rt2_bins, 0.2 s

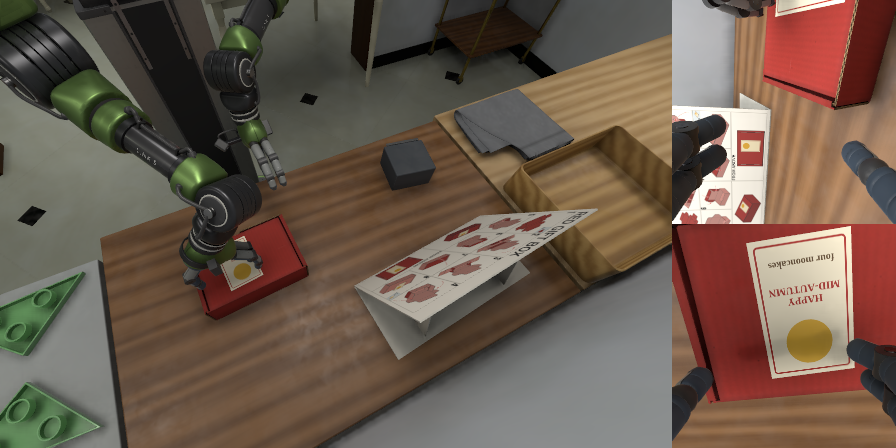R 487 -71 117, 2 1 -100, 2 100 1, 98, tips 0 -59 145, 12 51 147, -12 61 146. L 350 100 165, 81 1 -59, -59 0 -81, 81, tips 0 50 146, 12 -48 147, -12 -48 147. Base. Camera 770 13 736, -40 25 -88, 48 88 3

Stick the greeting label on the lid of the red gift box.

0 118 100 140 129 122 128 68 128 129 128 128 128 128 128 124 129 128 128 128 128 128 128 68 128 128 128 128 128 128 128 128 128 128 128 128
